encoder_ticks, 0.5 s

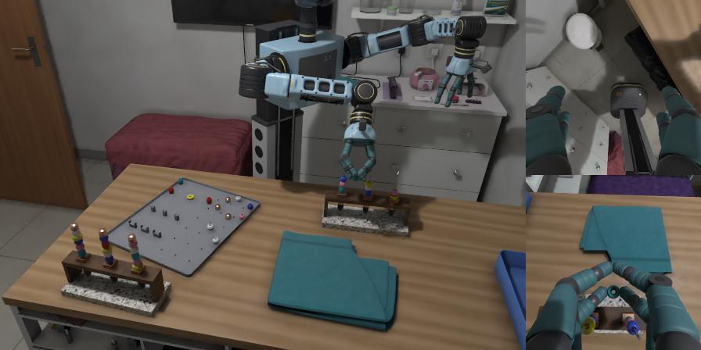R joints 111 45 -109 95 -117 89 6, 600 -323 1057, 43 -49 -76, -75 -67 1, 0, tips 19 -7 130, 19 6 130, -19 15 131, -19 -15 132. L joints 114 27 -96 63 -73 104 -54, 562 185 1139, 0 0 -100, 0 -100 0, 112, tips 19 66 131, 19 -66 131, -19 -66 131, -19 66 131. Torso joints 692. Base. Camera 1226 -1138 1657, -67 53 -52, 62 78 0
3308,2565,805,3124,719,3062,2120,0,19,-7,130,19,6,130,-19,15,131,-19,-15,132,3345,2358,950,2761,1215,3228,1437,112,19,66,131,19,-66,131,-19,-66,131,-19,66,131,692,0,0,2048

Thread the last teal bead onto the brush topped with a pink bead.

3264,2275,854,2837,762,3095,2124,0,19,-5,130,19,3,129,-19,9,129,-19,-9,130,3345,2359,951,2763,1216,3229,1439,112,19,66,131,19,-66,131,-19,-66,131,-19,66,131,692,0,0,2048
